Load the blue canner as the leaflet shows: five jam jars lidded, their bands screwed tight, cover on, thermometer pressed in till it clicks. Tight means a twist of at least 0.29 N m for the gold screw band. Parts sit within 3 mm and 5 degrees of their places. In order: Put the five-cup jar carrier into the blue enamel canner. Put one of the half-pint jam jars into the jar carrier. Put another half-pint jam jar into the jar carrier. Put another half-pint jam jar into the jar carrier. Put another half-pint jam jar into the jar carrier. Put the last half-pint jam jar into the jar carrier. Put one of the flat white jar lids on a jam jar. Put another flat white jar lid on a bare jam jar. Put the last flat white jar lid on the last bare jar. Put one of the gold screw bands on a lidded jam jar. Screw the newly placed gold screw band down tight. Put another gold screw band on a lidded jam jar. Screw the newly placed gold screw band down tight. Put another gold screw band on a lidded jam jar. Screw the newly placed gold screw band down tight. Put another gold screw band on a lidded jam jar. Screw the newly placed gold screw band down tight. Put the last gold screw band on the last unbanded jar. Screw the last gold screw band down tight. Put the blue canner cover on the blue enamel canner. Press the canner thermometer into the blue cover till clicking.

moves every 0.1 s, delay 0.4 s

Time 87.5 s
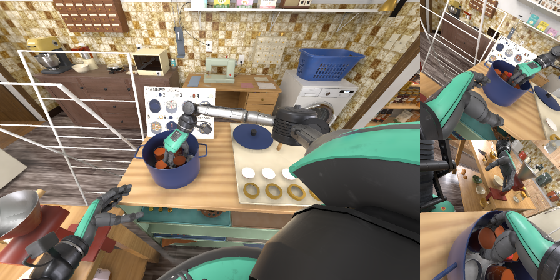C543 R469621343498600500429499430051t515512624i524578625m507578626r490543556l478542551e558561327 L443609295568547556563500423090t515506624i521401626m504400625r488400622l472400605e439600166 E468542

R500505500
hold
hold
hold
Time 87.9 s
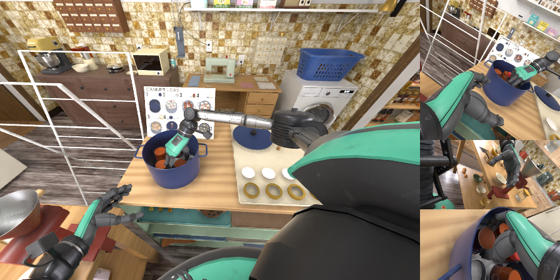C543 R469626343498600501429499430051t515512624i524578625m507578625r490543556l478542551e558563326 L443609295568547556563500423090t515506624i521401626m504400625r488400622l472400605e439600166 E468542

Rt502524496i499490498m499489497
Rt500508500i499497500m500496500
Rt500499500i500501500m500501500
Rt500499500i500501500
Rt500499500i500502500m500502500
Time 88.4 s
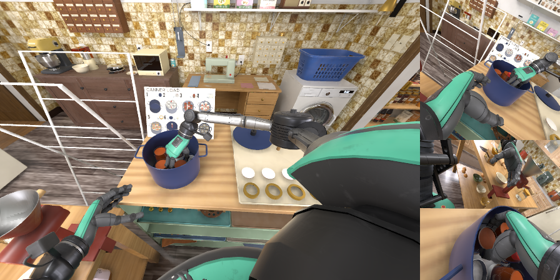C543 R469628343498600501429499430051t515512624i524577625m507577625r490543556l478542551e557564327 L443609295568547556563500423090t515506624i521401626m504400625r488400622l472400605e439600167 E468542

Rt500498500i500502500m500502500
Rt500495500i500506500m500506500r500499501l500499501
Ri500507500m500508500r500499502l501497503
Rt500497500m500506500r500498506l500499504
R500497500t500500499r500499504l500499503
R500488500t500501500r500499507l500500506
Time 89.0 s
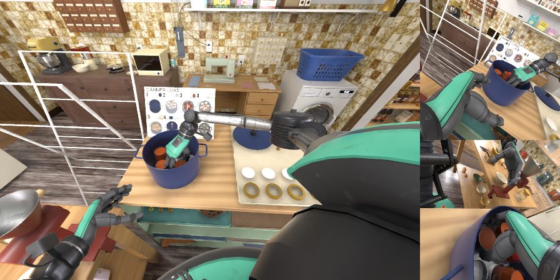C543 R469628343498600501429499430056t515509625i524580625m507580626r490543556l478542551e557564326 L443609295568547556563500423090t515506624i521401626m504400625r488400622l472400605e439600166 E468542

R500477500
R501462500r500499504
R505451500500502500500
R522450503500511501500r500500501
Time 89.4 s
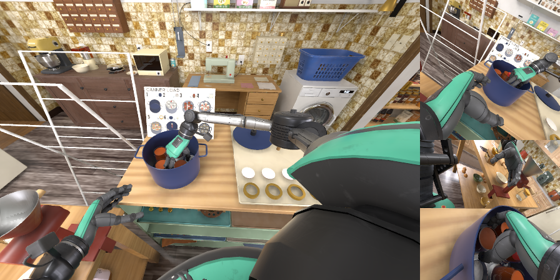C543 R469628343498600501429499430067t515505624i524587625m507587626r490541561l478540554e557564326 L443609295568547556563500423090t515506624i521401626m504400625r488400622l472400605e439600167 E468542

R542459505501520501500t500497500i500503500m499503500e556476490
R560476508501528501500e573475477
R569491508501533501500e576473465
R572499508501535501500t500499500m500501500
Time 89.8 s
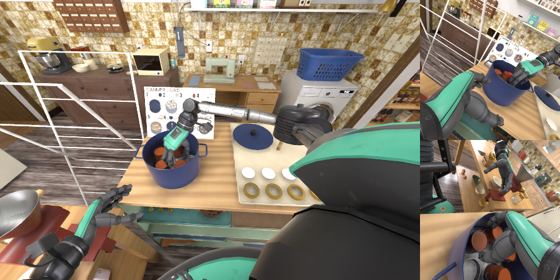C543 R469614343498600501428499431066t515506624i524587625m507587626r490540566l478540559e561559327 L443609295568547556563500423090t515506624i521401626m504400625r488400622l472400605e439600166 E468542

R571501508502535501500
R570501509502534500500
R570501509502534500500
R571501509502534499500
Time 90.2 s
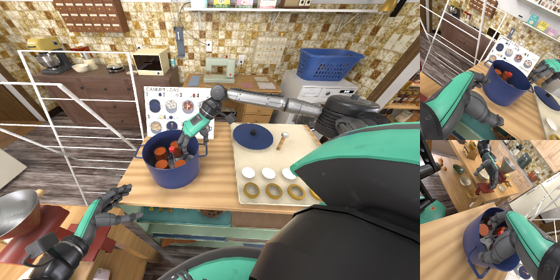C543 R491602346497600504408499461071t515503624i524590625m506590626r490540566l478540559e587549319 L443609295568547556563500423090t515506624i521401626m504400625r488400622l472400605e438600166 E468542

R571501509502535499500
R571500509501535499500
R570500509501534499500e509472457
R570501509502534498500e505476462
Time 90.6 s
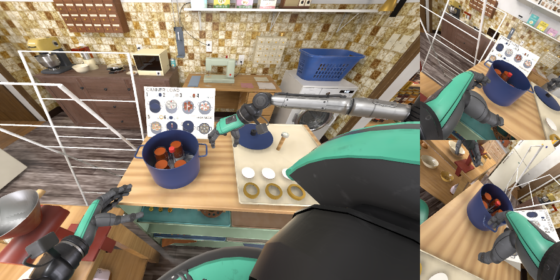C543 R519603350499600508400499509072t515503624i524590625m506590626r490540566l478540559e609535298 L443609295568547556563500423090t515506624i521401626m504400625r488400622l472400605e439600167 E468542

R570501510502535498500
R570500510501535498500
R571500510501535498500
R571500510501535497500
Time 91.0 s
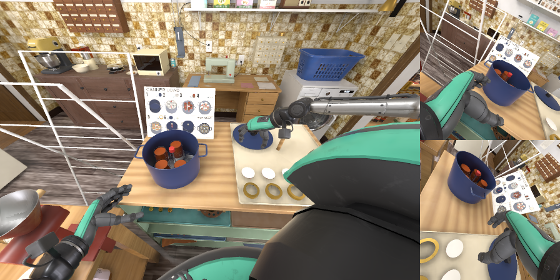C543 R548603353505600509417499555072t515503624i524590625m506590626r490540566l478540559e616521278 L443609295568547556563500423090t515506624i521401626m504400625r488400622l472400605e438600167 E468542

R571500510501535497500e502505488
R571500511501535497500e504510492
R571501511500535497500e503510500
R571501511499535497500e503510506
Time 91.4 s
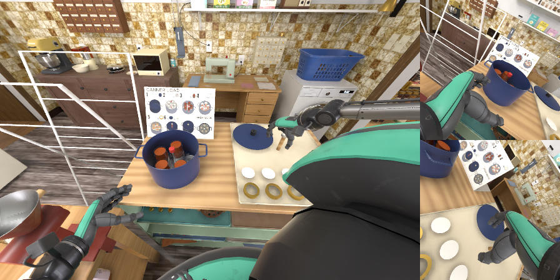C543 R577603357511599507453499588072t515503624i524590625m506590626r490540566l478540559e616514267 L443609295568547556563500423090t515506624i521401626m504400625r488400622l472400605e439600167 E468542

R570502511499535497500
R570506512499535497500
R567512511499533497500
R554524509499527498500
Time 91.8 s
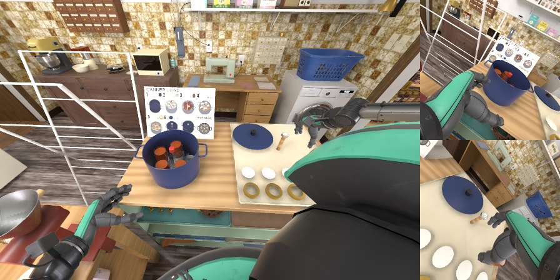C543 R603603360516599501494500600072t515503624i524590625m506590626r490540566l478540559e617515264 L443609295568547556563500423090t515506624i521401626m504400625r488400622l472400605e439600167 E468542

R539532507499520498500
R521532505500511498500
R508524503
R500514501500501499500l501499501
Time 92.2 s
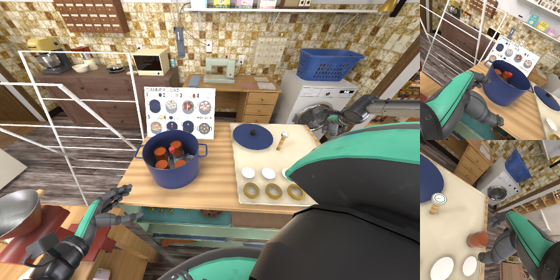C543 R635606364517598491546501589072t515503624i524590625m506590626r490540566l478540559e617520271 L443609295568547556563500423090t515506624i521401626m504400625r488400622l472400605e439600167 E468542

hold
hold
hold
R500500500
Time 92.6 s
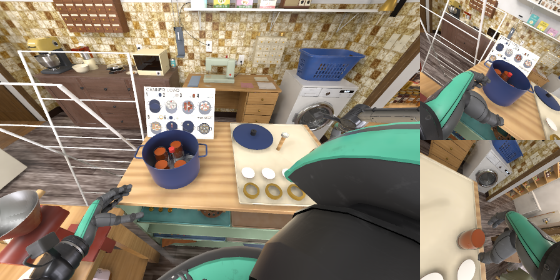C543 R646617366516598487562500578072t515503624i524590625m506590626r490540566l478540559e616526280 L443609295568547556563500423090t515506624i521401626m504400625r488400622l472400605e438600166 E468542

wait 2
R502504500
R504510501
R504516501
R502518501t500502500i500497500m500497500
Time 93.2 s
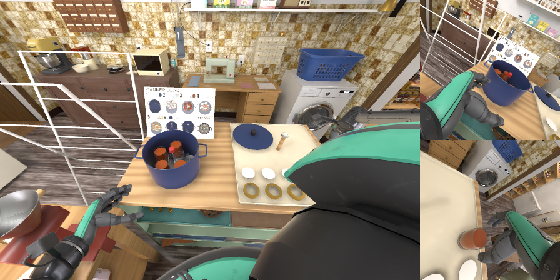C543 R646619366516598487562500578072t515503624i524590625m506590626r490540566l479539560e616526281 L443609295568547556563500423090t515506624i521401626m504400625r488400622l472400605e439600166 E468542

R501516501t500508500i500491500m500492500
R500512500t500511500i500488500m500488500
Rt500511500i500488500m500488500
Rt500511500i500495500m500495500
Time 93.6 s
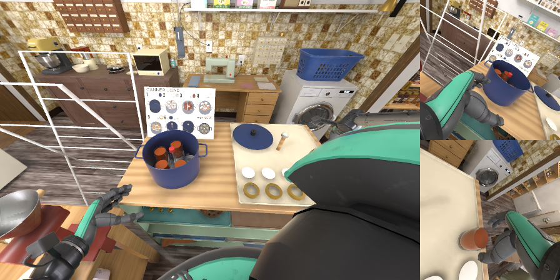C543 R647622366516598487562500578072t515503624i524590625m506590626r490540566l479539560e615528283 L443609295568547556563500423090t515506624i521401626m504400625r488400622l472400605e439600167 E468542

R500500500t501503500i499498500m500498499
Rt501514498i499493499m500494498r500500498l500500498
R500499500t502525495i498487498m500488496r500500497l500500497
R500491500t502529494i499485497m500486496l501500497
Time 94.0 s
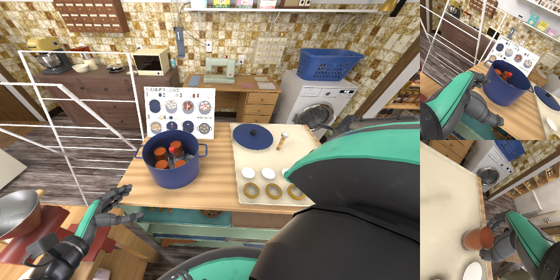C543 R647628366516598487562500578053t515511625i524580625m506580626r490540566l479539560e615530285 L443609295568547556563500423090t515506624i521401626m504400625r488400622l472400605e439600166 E468542

R500480500t503530494i498483497m500484496r500500497l501500497
R501464500r500500497
R499451499l500500497e505487478
R497439498m500486496r500500497e505485474
R491434499500499500500e503484475
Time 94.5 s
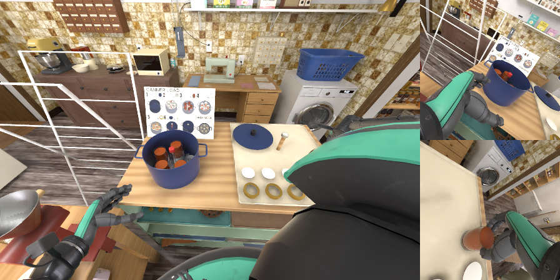C543 R647627366516598487562500578051t515513624i524579625m506579625r490540564l479539557e615529285 L443609295568547556563500423090t515506624i521401626m504400625r488400622l472400605e438600166 E468542

R474438499500496500500t501530493r500501497l500501498e501483477
R455450499499493500500e500487481
R440465499499491500500
R432478499500490501500r499501498l500501499
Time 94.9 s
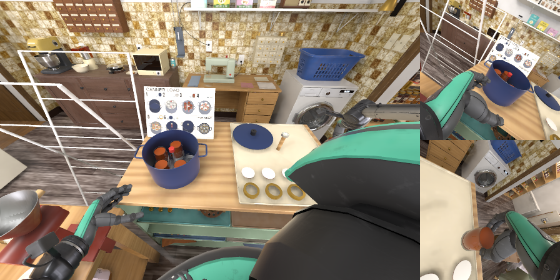C543 R647609366517598487562500578050t515513625i524579625m506577625r490540560l479539554e616524277 L443609295568547556563500423090t515506624i521401626m504400625r488400622l472400605e438600166 E468542

R428489499500489501500
R427495499500489500500
R427498499499489500500m500486497r500501499l500501499
R427499498500490501500
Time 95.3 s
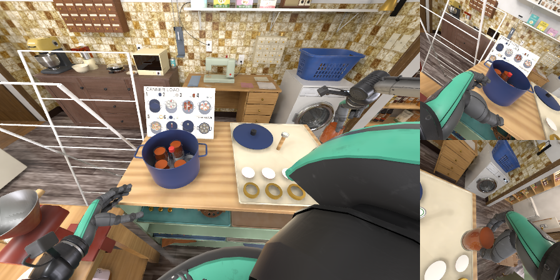C543 R632589366518598488556500583050t515513624i524579625m506578625r491541558l479540552e617518269 L443609295568547556563500423090t515506624i521401626m504400625r488400622l472400605e438600166 E468542

R427499498500490501500
R427499498500489501500
R428498499500489500500
R428498499500489500500
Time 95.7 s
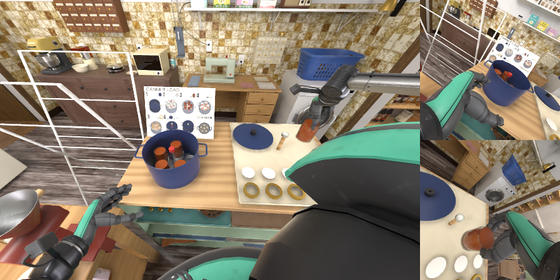C543 R606586365520598491544499590050t515513624i524579625m506578625r490542557l478541552e616518271 L443609295568547556563500423090t515506624i521401626m504400625r488400622l472400605e439600167 E468542

R428499498499490500500
R428499498499490501500
R428499498500489501500
R428498498500489500500
